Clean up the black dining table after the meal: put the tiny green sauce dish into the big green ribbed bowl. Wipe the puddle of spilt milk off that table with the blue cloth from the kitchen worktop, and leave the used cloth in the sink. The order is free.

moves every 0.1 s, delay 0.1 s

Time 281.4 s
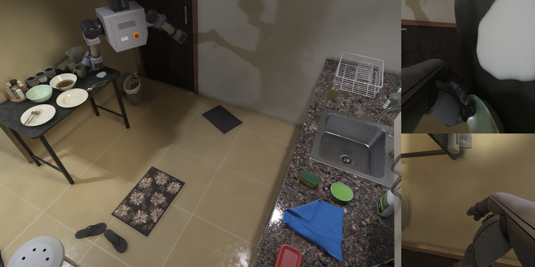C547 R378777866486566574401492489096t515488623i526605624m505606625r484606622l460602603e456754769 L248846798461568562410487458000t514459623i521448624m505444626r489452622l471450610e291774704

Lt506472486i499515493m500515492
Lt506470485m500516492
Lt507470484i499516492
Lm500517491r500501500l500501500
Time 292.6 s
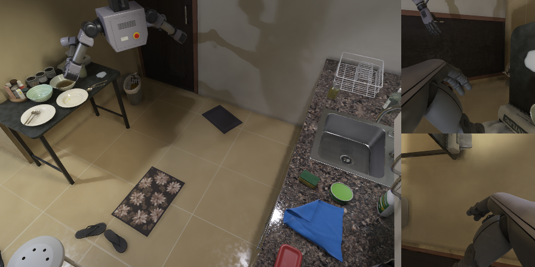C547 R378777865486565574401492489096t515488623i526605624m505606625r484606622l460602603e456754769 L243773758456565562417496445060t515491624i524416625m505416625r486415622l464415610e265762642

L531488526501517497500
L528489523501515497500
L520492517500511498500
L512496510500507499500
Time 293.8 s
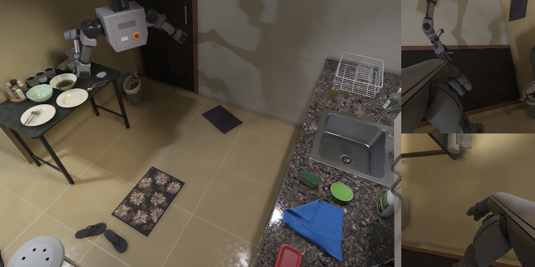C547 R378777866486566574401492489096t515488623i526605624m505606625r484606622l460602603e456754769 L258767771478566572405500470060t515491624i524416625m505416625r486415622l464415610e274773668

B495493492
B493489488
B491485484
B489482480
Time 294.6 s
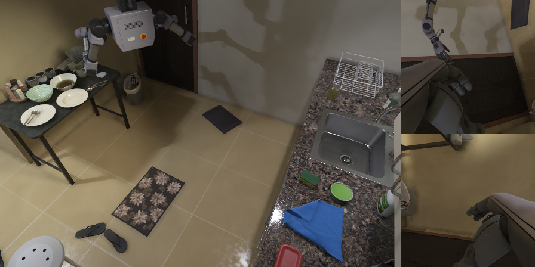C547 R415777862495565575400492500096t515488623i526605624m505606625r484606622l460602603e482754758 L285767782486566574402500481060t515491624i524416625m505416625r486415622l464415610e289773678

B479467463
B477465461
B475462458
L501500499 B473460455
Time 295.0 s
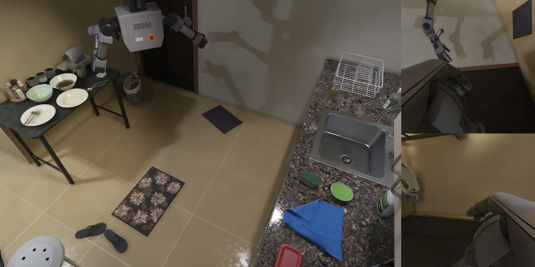C547 R447777856502566576401492510096t515488623i526605624m505606625r484606622l460602603e500754747 L310767789494566575400500491060t515491624i524416625m505416625r486415622l464415610e301773684

B471456450
B469454448
B468452446
B466449443
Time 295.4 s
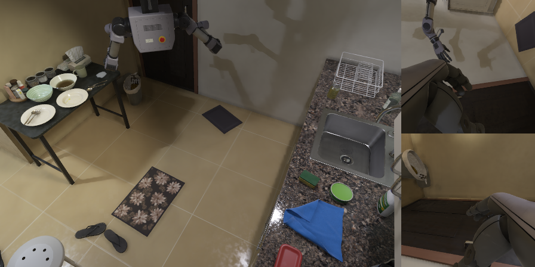C547 R500777837515566574404492527096t515488623i526605624m505606625r484606622l460602603e536754718 L353767795507566575400500509060t515491624i524416625m505416625r486415622l464415610e328773694

B465448441
B463446438
B463446438
B461443435
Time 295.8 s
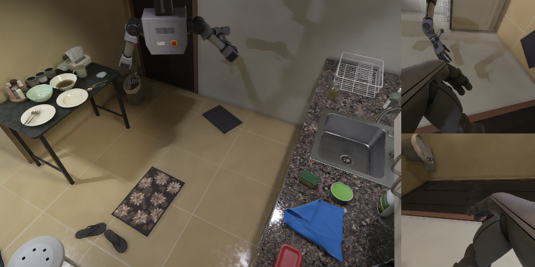C547 R551777807529566570411491544096t515488623i526605624m505606625r484606622l460602603e565754684 L400767793520566573404500527060t515491624i524416625m505416625r486415622l464415610e357773698

B461443436
B460441433
B459440431
B458440431
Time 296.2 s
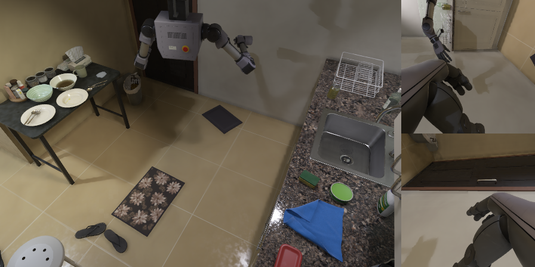C547 R602777764542566563422492562096t515488623i526605624m505606625r484606622l460602603e590754640 L450767781535566567411500546060t515491624i524416625m505416625r486415622l464415610e389773697

B458439431
B458439431
B458438430
B458438430
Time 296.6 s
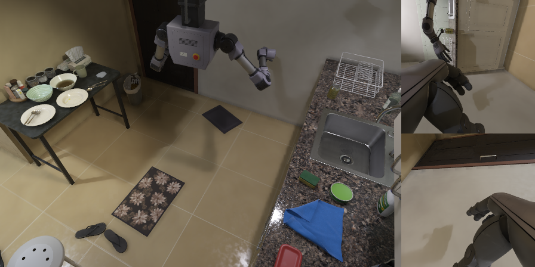C547 R643777709555566552436492577096t515488623i526605624m505606625r484606622l460602603e605754591 L499767757548566558423500564060t515491624i524416625m505416625r486415622l464415610e421773688

B457438429
B456438428
B457438429
B457438429
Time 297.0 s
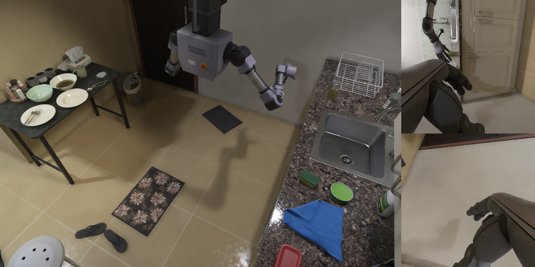C547 R672777646564566539454492589096t515488623i526605624m505606625r484606622l460602603e610754538 L541767724559566547438500579060t515491624i524416625m505416625r486415622l464415610e451773673

B458438430
B458439431
B460441433
B460442434
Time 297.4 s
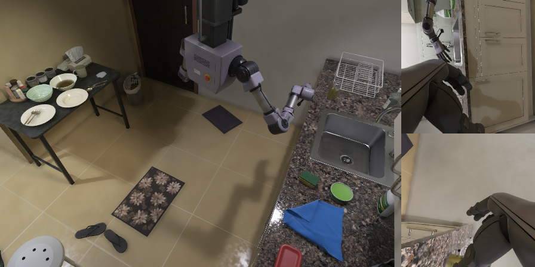C547 R687777580571566525474492596096t515488623i526605624m505606625r484606622l460602603e604754488 L575767684568566533456500590060t515491624i524416625m505416625r486415622l464415610e476773653

B461443435
B462445437
B464447440
B466449443
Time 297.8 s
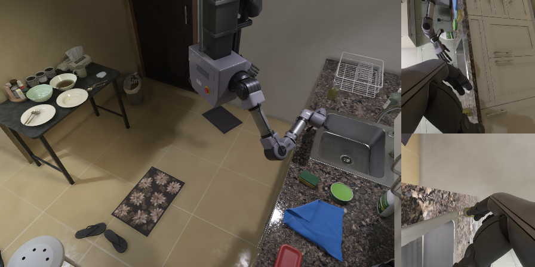C547 R688777517575566511493492599096t515488623i526605624m505606625r484606622l460602603e589754443 L598767641573566520474500597060t515491624i524416625m505416625r486415622l464415610e495773630

B467451445
B469453447
B470454448
B471457451
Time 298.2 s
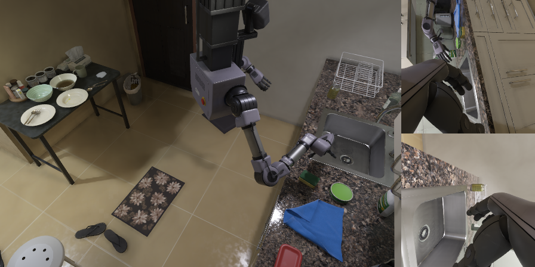C547 R680777466576566499509492599096t515488623i526605624m505606625r484606622l460602603e570754408 L611767602575566508490500599060t515491624i524416625m505416625r486415622l464415610e507773608

B473459454
B476462458
B478465461
B479468463
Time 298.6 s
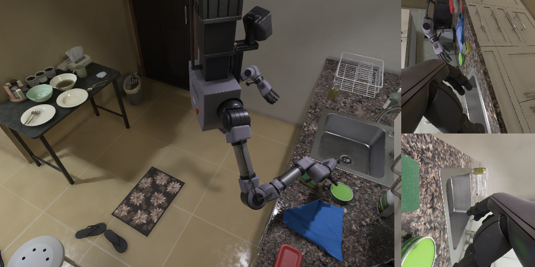C547 R667777425575565489522492597096t515488623i526605624m505606625r484606622l460602603e550754383 L617767569575566498503500600060t515491624i524416625m505416625r486415622l464415610e514773588

B481471467
B483474471
B485476474
B487479477
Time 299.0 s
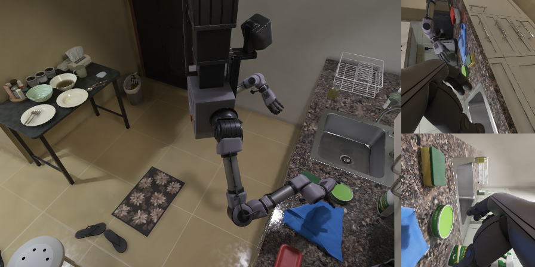C547 R655777398573565482531492595096t515488623i526605624m505606625r484606622l460602603e535754367 L618767546575566491512500599060t515491624i524416625m505416625r486415622l464415610e518773575

B490483482
B492487485
B494490489
B495493492
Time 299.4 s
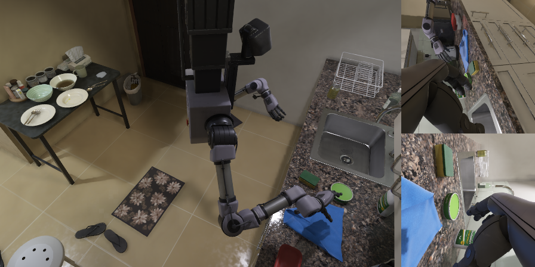C547 R647777384572565478535492593096t515488623i526605624m505606625r484606622l460602603e526754359 L618767534574566487517500599060t515491624i524416625m505416625r486415622l464415610e519773567

hold
hold
hold
hold
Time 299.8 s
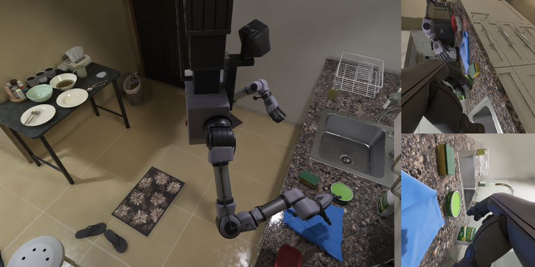C547 R646777383572565478536492593096t515488623i526605624m505606625r484606622l460602603e525754358 L618767533574566487517500598060t515491624i524416625m505416625r486415622l464415610e519773567

hold
hold
R500501500
R499509500
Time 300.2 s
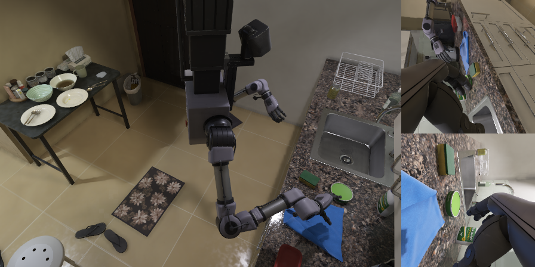C547 R646777383572565478536492593096t515488623i526605624m505606625r484606622l460602603e525754358 L618767533574566487518500598060t515491624i524416625m505416625r486415622l464415610e519773567

R498519499
R496530499500501500500
R495538498
R495539498
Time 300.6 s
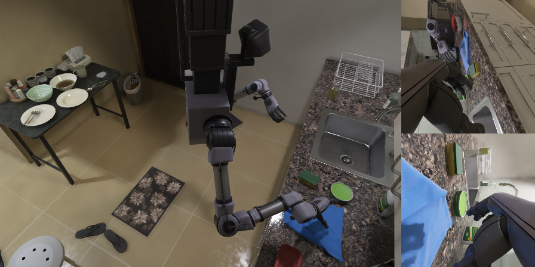C547 R645787382572566477537492593096t515488623i526605624m505606625r484606622l460602603e523758361 L618767533574566487518500598060t515491624i524416625m505416625r486415622l464415610e519773567

R496534499
R497525499
R498517500
R500514499
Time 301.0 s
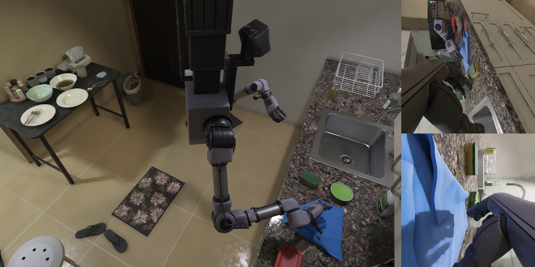C547 R644801382572565477537492593096t515488623i526605624m505606625r484606622l460602603e521764368 L618767533574566487518500598060t515491624i524416625m505416625r486415622l464415610e519773567

R500513500
R500512500
R500511500
hold
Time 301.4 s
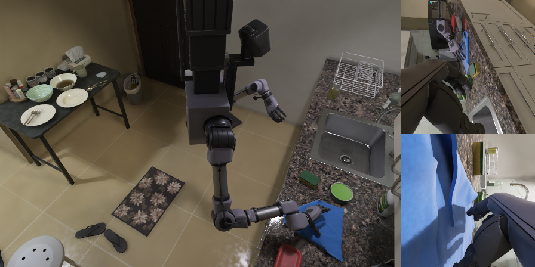C547 R644806382572565477537492593096t515488623i526605624m505606625r484606622l460602603e521765370 L618767533574566487518500598060t515491624i524416625m505416625r486415622l464415610e519773567

R500502500
hold
Rt502500500
Rt502502501i500498501m500498500r500498500l500499501
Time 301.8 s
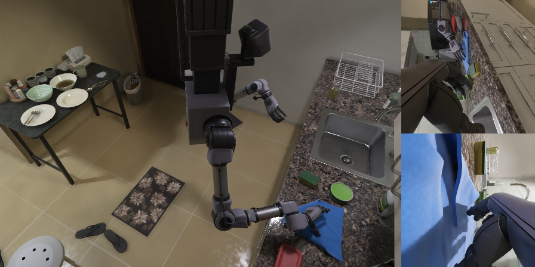C547 R644806382572565477537492593096t514487623i526606624m505606625r484606622l460602603e521766371 L618767533574566487518500598060t515491624i524416625m505416625r486415622l464415610e519773567

Rt501505502i499495501m500495500r500495500l501496502
Rt501509502i499492501m500492500r501492500l501494503
Rt502512502i499489501m500490500r501491500l501493503
Rt502513501i499488500m500490500r501490500l501494503
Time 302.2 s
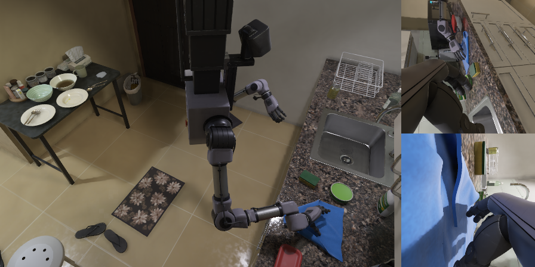C547 R644806382572565477537492593090t513494624i525599625m505598625r485597622l462596606e521766371 L618767533574566487518500598060t515491624i524416625m505416625r486415622l464415610e519773567

Ri499488500m500489500r501490500l501494502
Ri499489500m500489500r501490500l502493502
Rt502504499i499489500m500489500r501490500l502492501
Rt502507500i499488500m500490500r501490500l502493501
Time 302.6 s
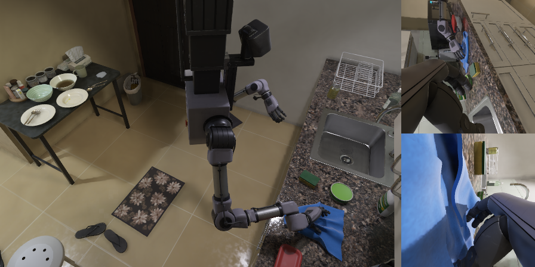C547 R644806382572565477537492593067t514503624i524586625m505583625r486584622l464586609e521766371 L618767533574566487518500598060t515491624i524416625m505416625r486415622l464415610e519773567

Rt501510500i499494500m500495500r500495500l501494500
Rt501511500i500495500m500497500r500496500l501495500
Rt501505500i500496500m500498500r500496500l501494500
Rt502518498i499487499m500492499r501493500l502493500
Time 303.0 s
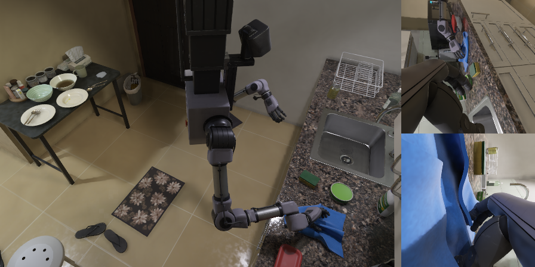C547 R644806382572565477537491593051t514513625i523580625m505577625r487577622l465578609e521766371 L618767533574566487518500598060t515491624i524416625m505416625r486415622l464415610e519773567

Rt503531493i498479497m500488498r501493500l502492500
Rt503533490i498478495m500486497r501493500l502492500
Rt503525491i498481495m500486497r501492500l502492500
Ri499486496m500489498r501490500l502491500
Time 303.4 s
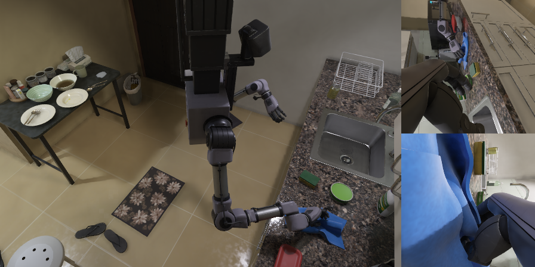C547 R644806382572565477537492593005t517542619i522561623m505561622r487568622l468568609e521766371 L618767533574566487518500598060t515491624i524416625m505416625r486415622l464415610e519773567

Rt502514495i499485497m500491499r501491500l502491500
Rt502516493i499484495m500492498r501492500l502492500
Rt502519492i499483495m500491498r501493500l501494500
Ri498482493m500490497r500495500l501495500
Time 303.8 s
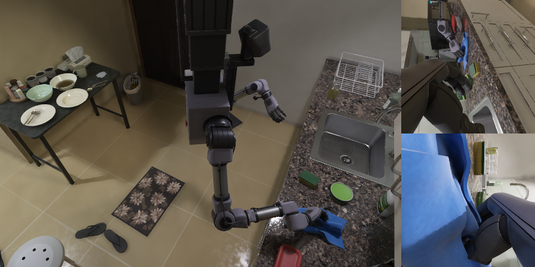C547 R644806382572565477537491593003t516541620i522559624m505557624r488556622l470557609e521766371 L618767533574566487518500598060t515491624i524416625m505416625r486415622l464415610e519773567

Rt502521490i498481493m500490497r500496499l501496500
Rt502523489i498480492m500489496r500496499l501496500
Rm500489496
Rt503525488i498479492m500488495r500497500l501497500
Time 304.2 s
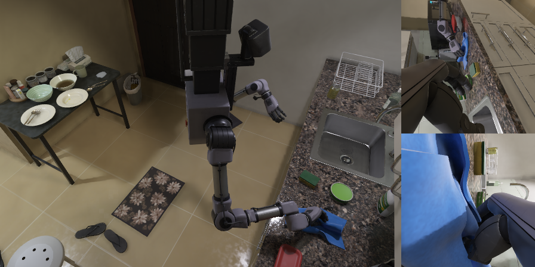C547 R644806382572565477537491593002t516540621i521558625m505555625r489551621l471552610e521766371 L618767533574566487518500598060t515491624i524416625m505416625r486415622l464415610e519773567

hold
Rt503526487i498478491r500498500l500498500
Rt503527487i498478491m500487495r500498500l500498500
R499497499r500498500
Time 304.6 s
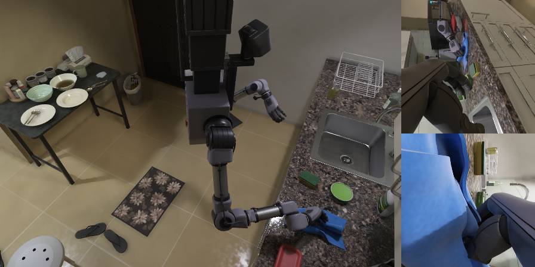C547 R644806382572565477537491593002t516539622i521557626m505554626r489549621l471550610e521766371 L618767533574566487518500598060t515491624i524416625m505416625r486415622l464415610e519773567

R499489499t503528486i498477490m500487494r500498500l500498500
R500479500t503529486i498476490m500487493
R501473501
R500466502500499500500t503530485m500486493
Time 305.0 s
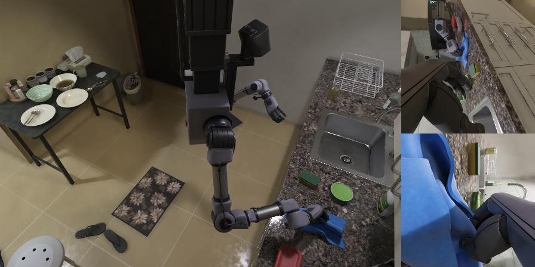C547 R644798382572565477537492593001t516539622i521556626m505553626r489547621l472548610e521763367 L618767533574566487518500598060t515491624i524416625m505416625r486415622l464415610e519773567

R500457504500498500500i498476489
R500452505500497500500t504531485
R501449506500497500500m500486493
R500448508500497500500
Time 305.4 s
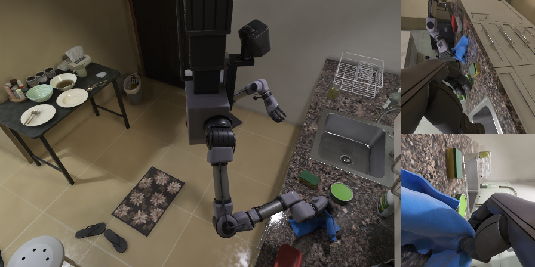C547 R644778384573566480533492594001t516539623i521556627m505553627r489547621l472548610e523753356 L618767533574566487518500598060t515491624i524416625m505416625r486415622l464415610e519773567

R500450511500496500500i498475489m500485493
R500457518500493499500t504531484
R500464524500489498500i498474489
R500474530500486497500t504532484m500485492
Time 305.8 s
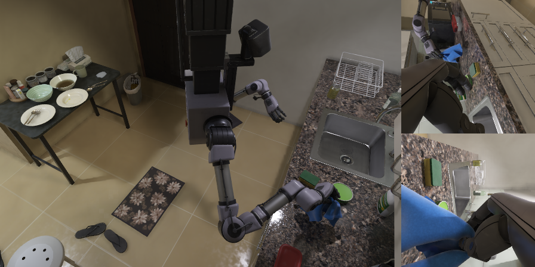C547 R644759392575565487523492597000t516539623i521556627m505553627r489547621l472548610e528742349 L618767533574566487518500598060t515491624i524416625m505416625r486415622l464415610e519773567

R501481534500483497500
R501485538500482496500i498474488m500484492
R501488536500484496500t503533483
R500491529500487497500i498473488
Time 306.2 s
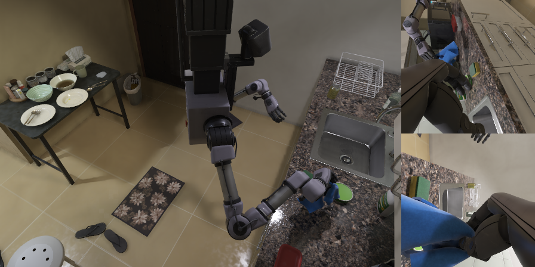C547 R644752406580560504501492600000t517539623i521556627m505552628r489547621l472548610e534747354 L618767533574566487517500598060t515491624i524416625m505416625r486415622l464415610e519773567

R500494521500491499500
R500497511500495500500
hold
hold
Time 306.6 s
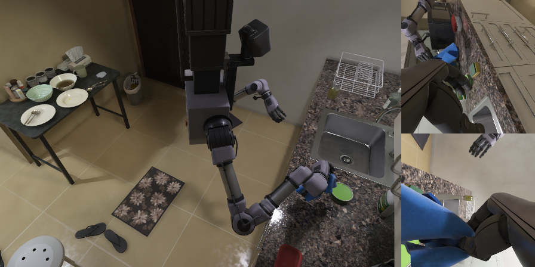C547 R644750414580559514489492599000t517540623i521556627m505552628r489547621l472548610e540753361 L618767533574566487518500598060t515491624i524416625m505416625r486415622l464415610e519773567

hold
hold
B501502502
B503505506
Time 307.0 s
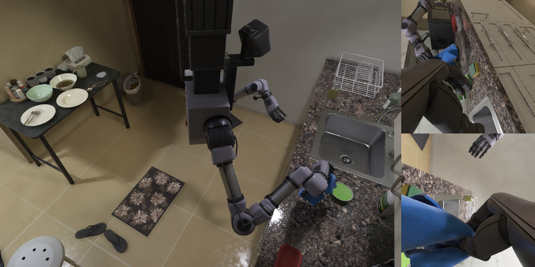C547 R644750414579559514489492599000t517540623i521556627m505552628r489547621l472548610e540753361 L618767533574566487517500598060t515491624i524416625m505416625r486415622l464415610e519773567

B505508510
R501500501 B507511513
B508514517
B510517521
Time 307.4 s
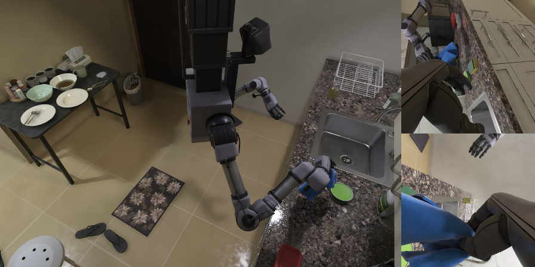C547 R648750423579559516486492599000t517540623i521556627m505552628r489547621l472548610e545753365 L618767541575566489514500599060t515491624i524416625m505416625r486415622l464415610e518773571

B512521525
B515524530
B516527533
B517530536
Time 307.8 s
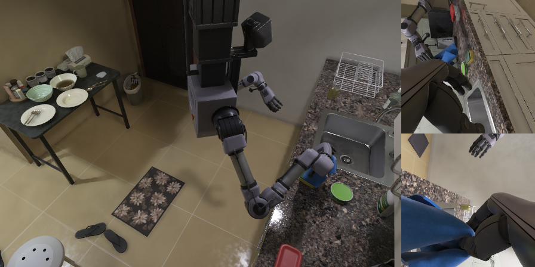C547 R658750449577559523477492597000t517540623i521556627m505552628r489547621l472548610e561753383 L617767563575566496505500600060t515491624i524416625m505416625r486415622l464415610e514773584

Rt503533483 B519534540
B520536543
Ri498472488 B522538546
B523541549
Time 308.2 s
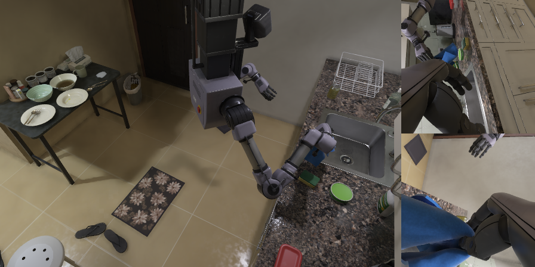C547 R667750485573559533465492593000t517540623i521557627m505552628r489547621l472548610e580753407 L611767593575566506492500600060t515491624i524416625m505416625r486415622l464415610e507773601

B525544553
B525546555
B526549558
B528551561
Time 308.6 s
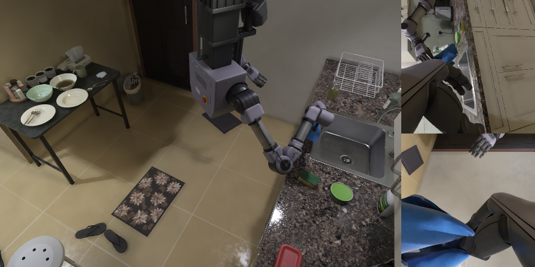C547 R672750534567559545449492586000t517540623i521556627m505552628r489547621l472548610e599753443 L599767631573566518475501597060t515491624i524416625m505416625r486415622l464415610e495773621

B529553564
B530555566
B531558568
B532560570
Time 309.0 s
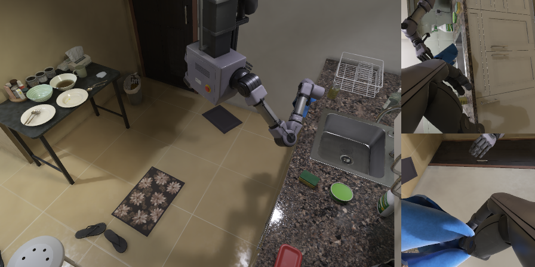C547 R667750591557559557434492574000t517540623i521556627m505552628r489547621l472548610e613754488 L576767672568566532457500590060t515491624i524416625m505416625r486415622l464415610e476773642

B533561573
B532561573
B533562574
B534565577
